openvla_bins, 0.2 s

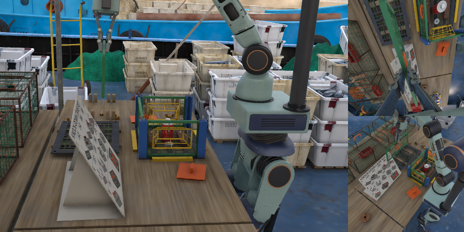R -252 -250 1573, -5 100 2, 98 5 17, 9. Base. Camera 681, 4 -95 -31

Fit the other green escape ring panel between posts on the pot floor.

153 136 163 127 130 125 0 128 128 128
